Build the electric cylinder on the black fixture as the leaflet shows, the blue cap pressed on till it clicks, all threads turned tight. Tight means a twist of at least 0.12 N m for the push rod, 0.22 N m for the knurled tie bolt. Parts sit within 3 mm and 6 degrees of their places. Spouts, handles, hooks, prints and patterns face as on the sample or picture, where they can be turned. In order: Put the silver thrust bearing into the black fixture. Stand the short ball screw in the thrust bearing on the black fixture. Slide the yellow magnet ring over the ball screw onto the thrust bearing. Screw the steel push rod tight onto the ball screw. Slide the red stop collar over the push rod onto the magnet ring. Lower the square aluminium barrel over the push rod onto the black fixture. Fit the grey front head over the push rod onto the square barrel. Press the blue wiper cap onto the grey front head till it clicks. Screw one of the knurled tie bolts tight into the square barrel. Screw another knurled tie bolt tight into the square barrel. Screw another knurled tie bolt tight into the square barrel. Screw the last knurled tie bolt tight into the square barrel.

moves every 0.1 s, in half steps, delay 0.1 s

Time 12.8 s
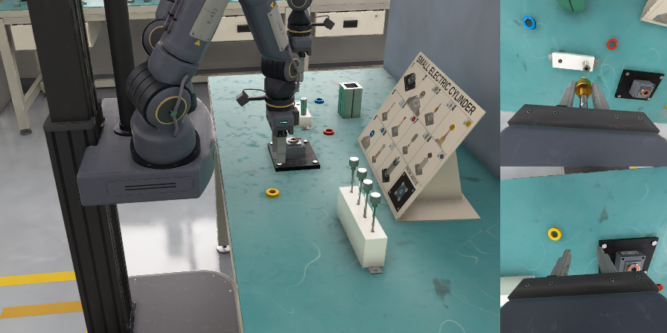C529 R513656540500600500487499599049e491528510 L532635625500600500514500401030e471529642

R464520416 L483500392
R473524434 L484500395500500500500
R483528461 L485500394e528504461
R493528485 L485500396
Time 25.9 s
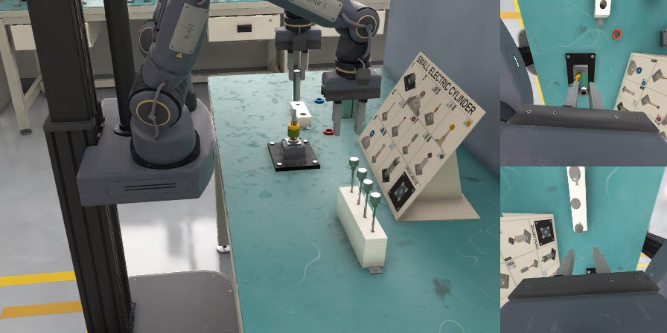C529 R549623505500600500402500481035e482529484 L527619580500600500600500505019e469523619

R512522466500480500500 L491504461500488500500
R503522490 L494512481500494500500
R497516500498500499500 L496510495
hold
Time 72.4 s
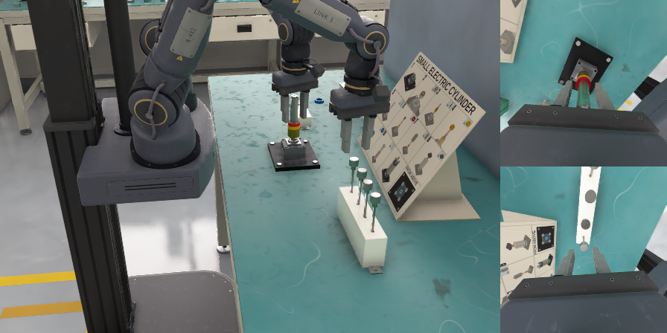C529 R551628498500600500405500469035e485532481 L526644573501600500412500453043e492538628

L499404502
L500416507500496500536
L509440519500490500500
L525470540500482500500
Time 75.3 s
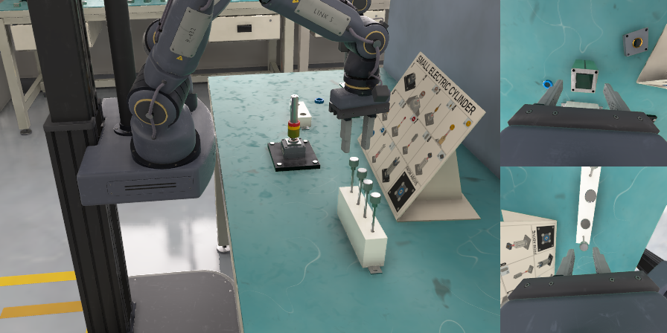C529 R551628499500600500405500469035e485532481 L575641645500600500514500401079e501556648

L498528499
L496540499
L497544498500498500500
L498538499
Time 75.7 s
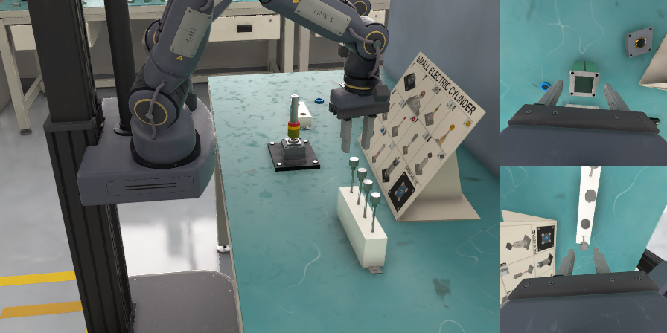C529 R551628499500600500405500469035e485532481 L575645645500600500514500401079e502558648

L500528500500500500460
L497516500500500500460
L497506500498500499460
hold
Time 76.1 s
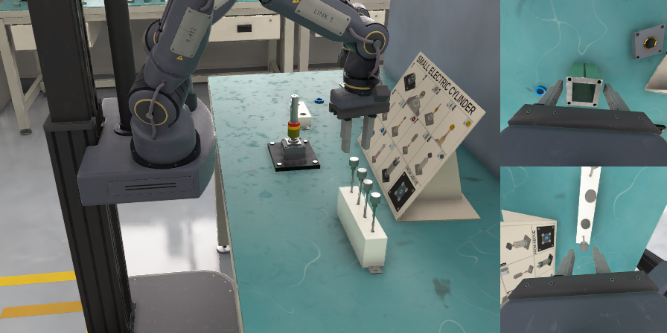C529 R551628499500600500405500469035e485532481 L575654644500600500515500401079e504561648

L498498499500500500460
L500498500500500500460
L500498500500500500490
L497498500500500500490
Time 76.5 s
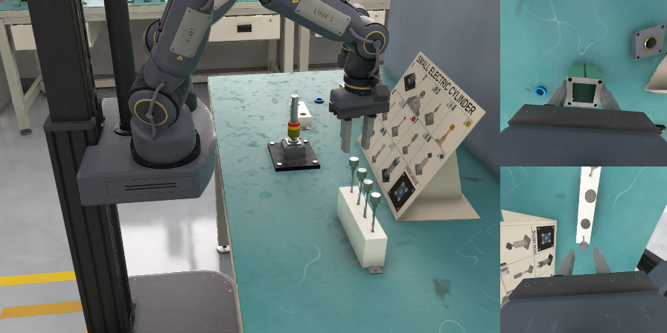C529 R551628499500600500405500469035e485532481 L575654644500600500515500401057e504562648

L497498500501500498490
hold
hold
hold
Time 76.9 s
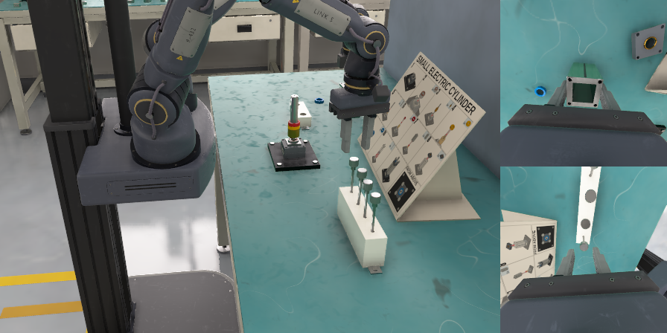C529 R551628499500600500405500469035e485532481 L575654644500600500515500401057e503561648

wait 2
L495486497
L491472489
L478456469
L463444449
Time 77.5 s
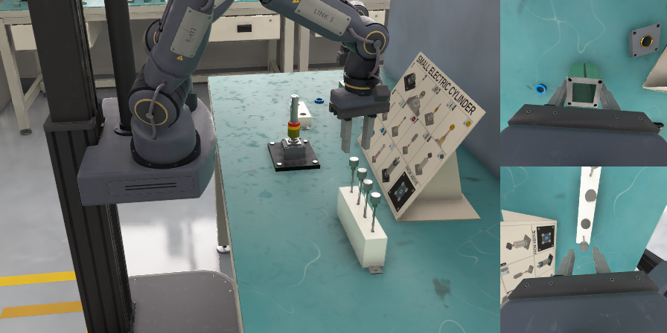C529 R551628499500600500405500469035e485532481 L574651644501600500515500401057e502559648

L452438434500502500500
L449440427e464450484
L449442427
L448442428
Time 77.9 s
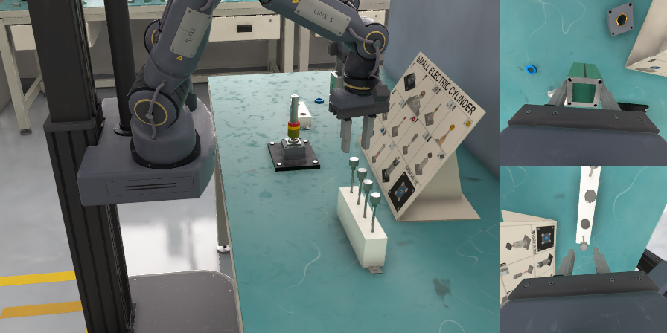C529 R551628498500600500405500469035e485532481 L564638628501600500514500401057e495547644

L446440425499502502500
L446442427
L448442428
L448442428
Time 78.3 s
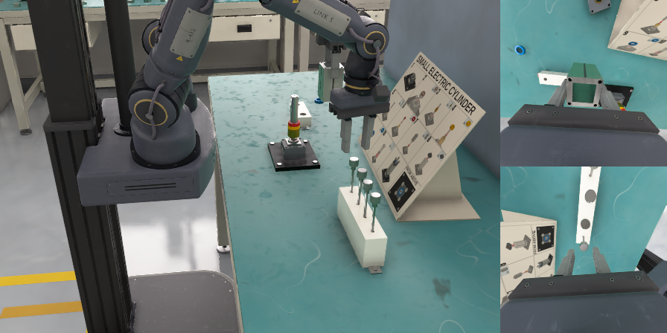C529 R551628499500600500405500469035e485532481 L553626613500600500514500401057e486538640

L449442427500502500500
L446442425
L446444427
L446442427
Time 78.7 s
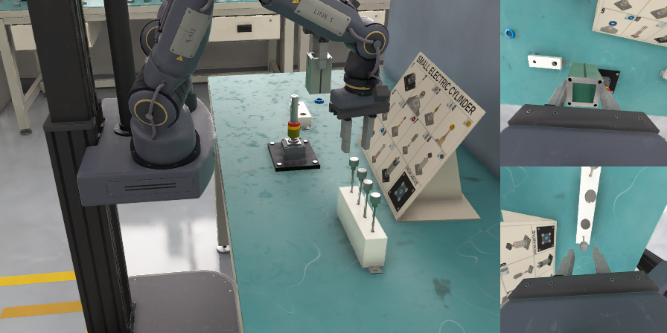C529 R551628498500600500405500469035e485532481 L542614597500600500513500401057e478531635

L446442427
L448446428500502500500
L453464435
L459486441
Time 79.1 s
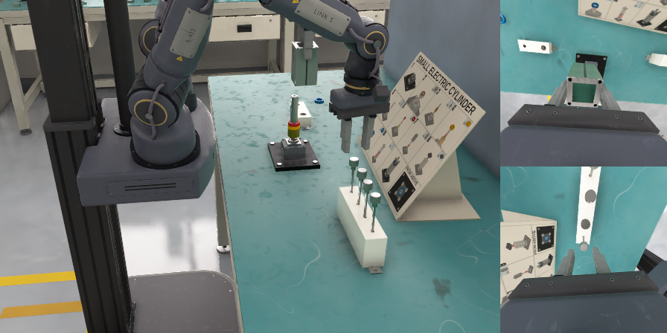C529 R551628498500600500405500469035e485532481 L531603581500600500512500401057e473527631

L469524458
L480558476
L493580493
L496582499
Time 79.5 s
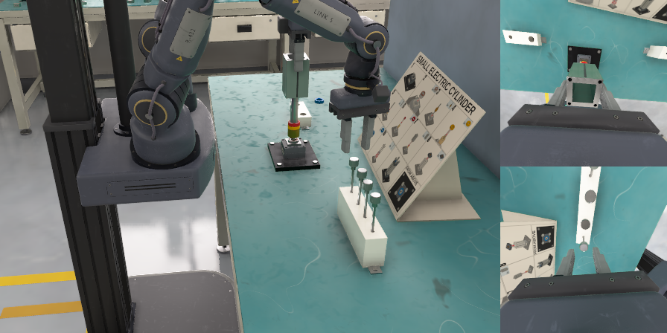C529 R551628498500600500405500469035e485532481 L526608573500600500512500401057e474526627

L499566502
L499538502e522510501
L496516502
L496502502
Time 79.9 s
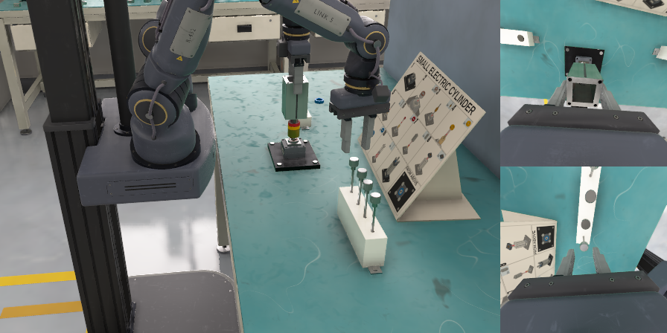C529 R551628498500600500405500469035e485532481 L526623573500600500512500401057e479529625

hold
hold
L499504502
L500512503499500502500
L500524503
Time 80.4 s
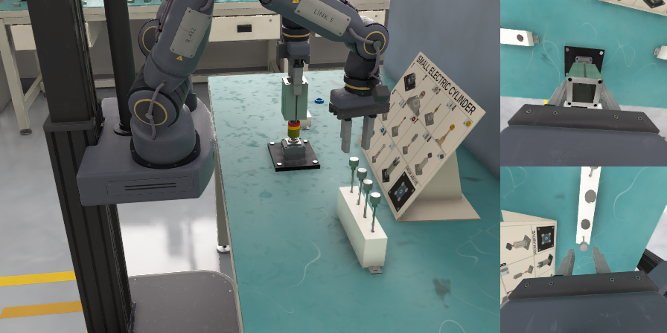C529 R551628498500600500405500469035e485532481 L526624573500600500512500401057e480529626

L499530502
L499536502498500499500
L499542502
L497544500
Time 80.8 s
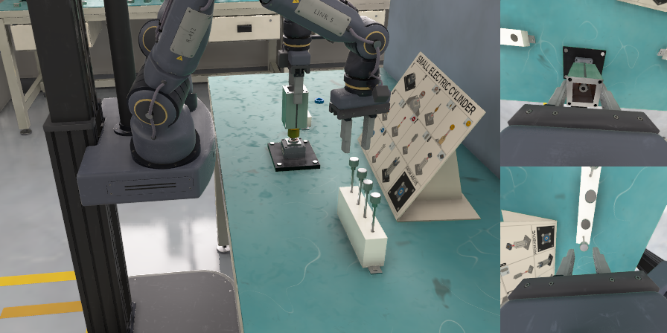C529 R551628498500600500405500469035e485532481 L526630573500600499512499401057e483531625

L497542500
L497532500
L497522500
L497514500
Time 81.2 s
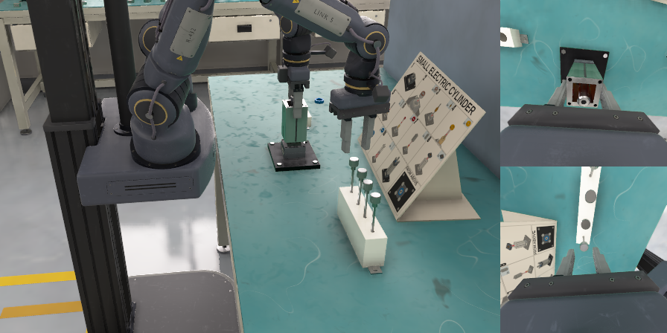C529 R551628498500600500405500469035e485532481 L526640573500600499512499401057e487533623

L499508502
L499506502
L499506502
L499504502
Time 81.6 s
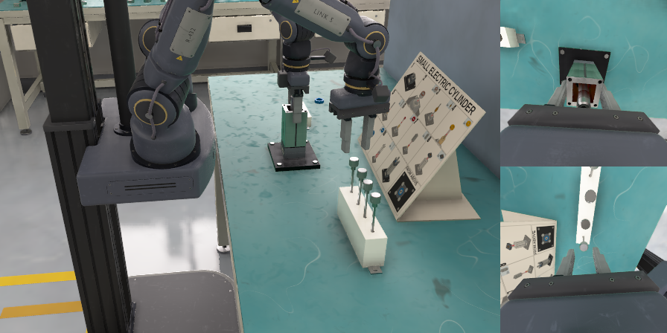C529 R551628498500600500405500469035e485532481 L526642573499600499512499401057e489534622

hold
hold
L499498502
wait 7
L497498500500500500513
hold
hold
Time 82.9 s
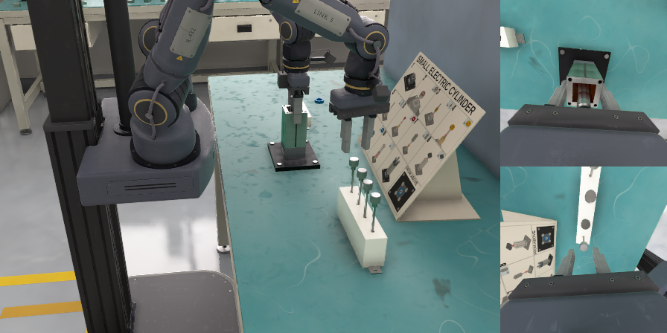C529 R551628498500600500405500469035e485532481 L526643573499600499512499401057e489535622

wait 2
L499500502
L499496502
L499486502
L499468502
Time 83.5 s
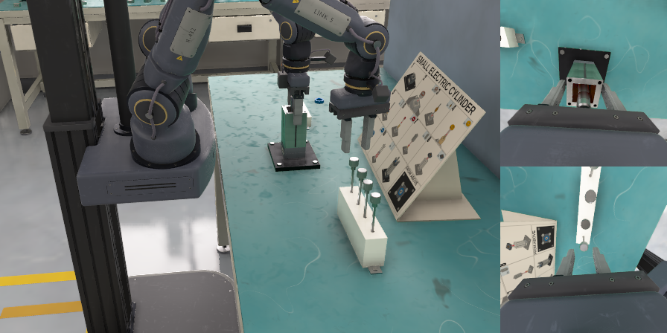C529 R551628498500600500405500469035e485532481 L526643573499600499512499401070e489535622

L499440502
L497420500
L497424500
L504446505501502498510
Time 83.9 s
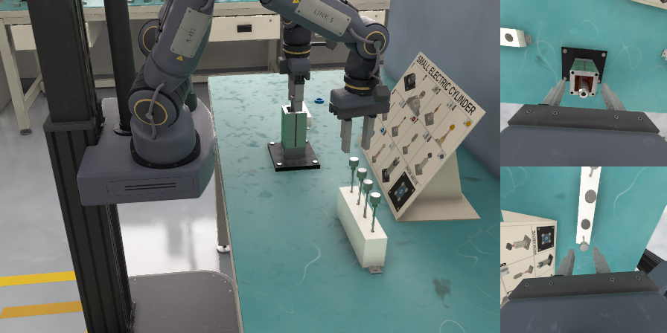C529 R551628498500600500405500469035e485532481 L526631573500600499512499401070e483531624

L524474515501508498500
L546498528501516496500
L569518541499524494500
L581524548499532492500
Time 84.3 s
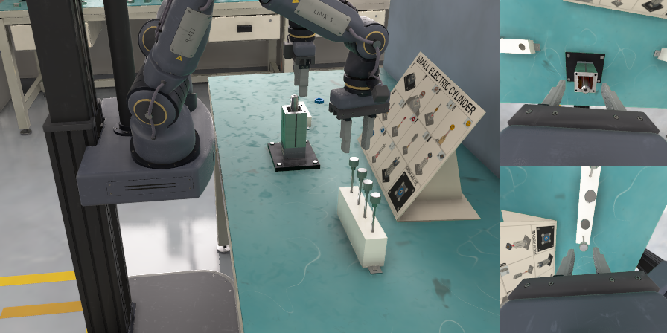C529 R551628498500600500405500469035e485532481 L531625576501600500506499400074e482530626

L584526547500536490500
L581524545500536490500
L578524546500536490500
L576524544497536490500
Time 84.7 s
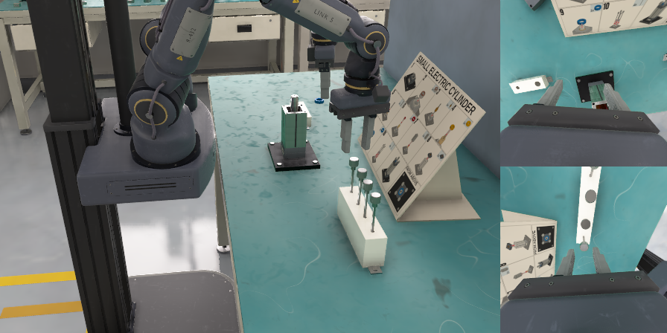C529 R551628498500600500405500469035e485532481 L549630586507600498480499402080e490537630

L576524542497536490500e537546531
L574522541497536490500
L573522542497536490500
L574522541494536491500
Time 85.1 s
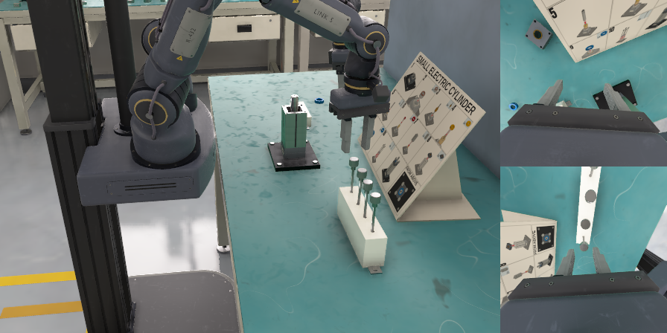C529 R551628498500600500405500469035e485532481 L566636595512599493455499411080e497546636

L574522541494536491500
L576522542494536491500
L578524543494536491500
L579528544495536494500
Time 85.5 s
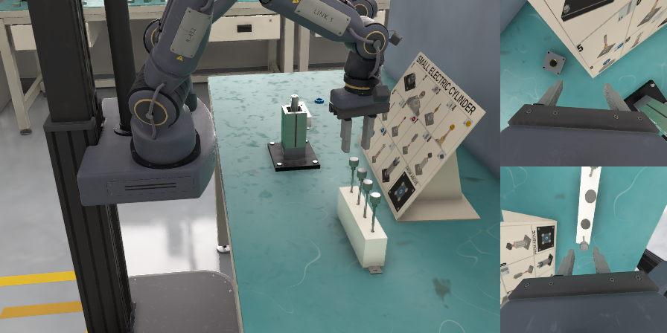C529 R551628499500600500405500469035e485532481 L583641604515598486432499426080e505559641

L578532543495534494500
L568540536495530494500
L543552523496520495500
L519556511498510496500
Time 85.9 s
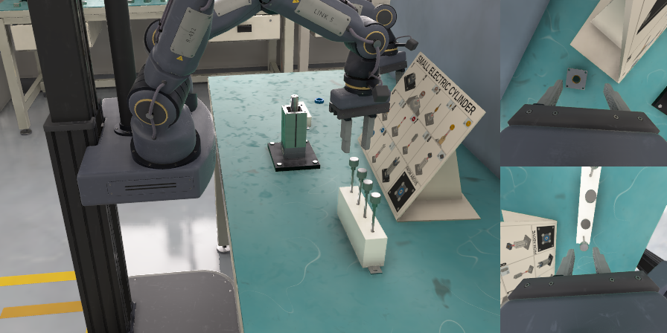C529 R551628499500600500405500469035e485532481 L599648613514596478416499446080e515578640

L507548505500504497500
L499532502
L497516500
L497504500
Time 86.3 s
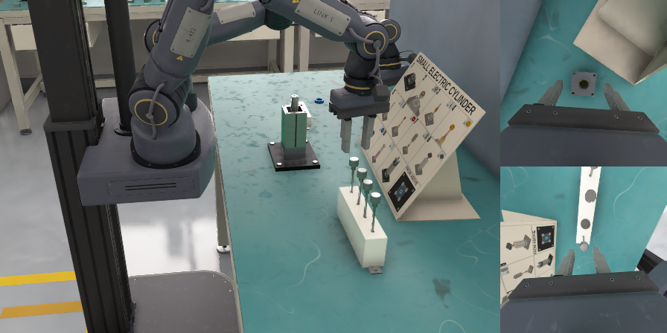C529 R551628499500600500405500469035e484531481 L602659614514596476414500450080e517587638

hold
hold
L497506500
L496518499
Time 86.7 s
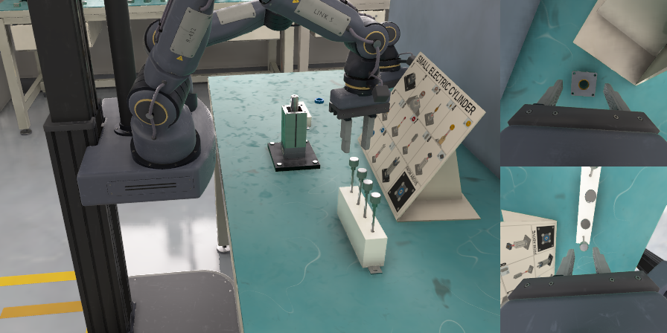C529 R551628499500600500405500469035e485532481 L602660615514596476414500450080e517587638

L496530499
L497534500
L497530500
L497524500500500500460
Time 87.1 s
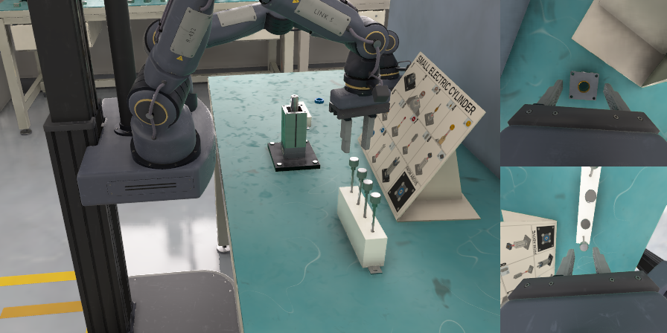C529 R551628499500600500405500469035e485532481 L602665615514596476414500450080e518590638

L497512500500500500460
L497504500500500500460
hold
L497500500500500500460
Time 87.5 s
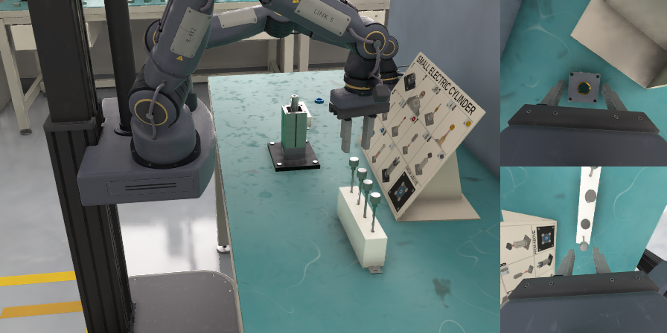C529 R551628499500600500405500469035e485532481 L602669614514596476414500450065e518592638

L497498500500500500460
L498498499500500500490
L498498499500500500490
L497498500500500500490
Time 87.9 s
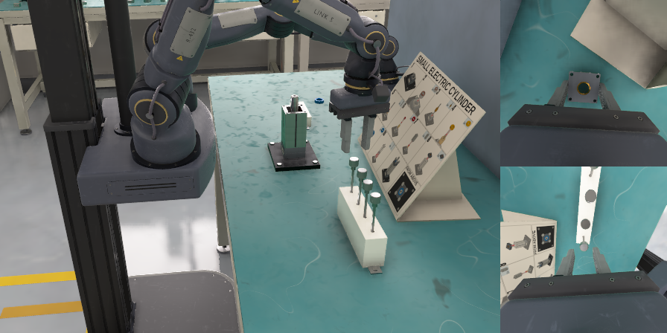C529 R551628499500600500405500469035e485532481 L602669614514596476414500450057e518592638

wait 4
L497486500
L496468499500502500500
L491440499500504500500
L484418498498508499500
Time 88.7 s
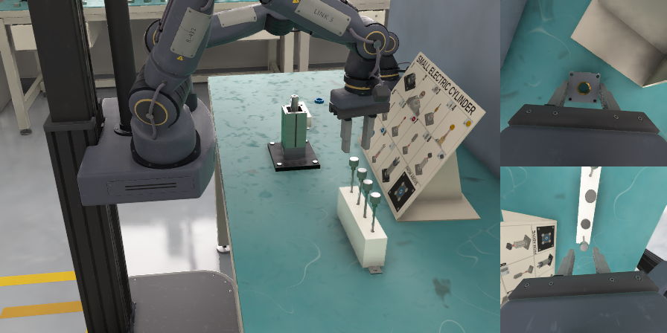C529 R551628499500600500405500469035e485532481 L601665614513596476413500450057e518591638

L469406495498510499500e478440528
L454406492500510500500
L437416489500510500500
L422432489500512500500
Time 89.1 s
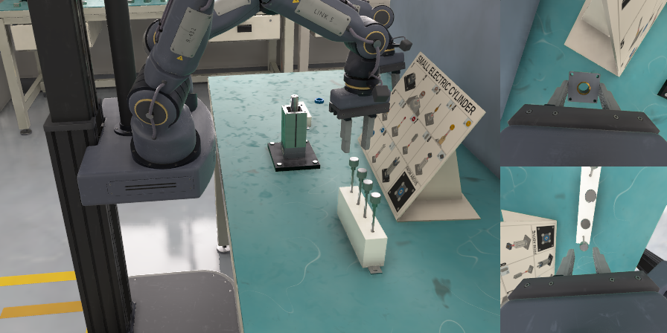C529 R551628499500600500405500469035e485531481 L594646613512596475410500456057e513577644

L410446485500512500500
L402460482499512502500
L400466475499514502500
L402468469499514502500
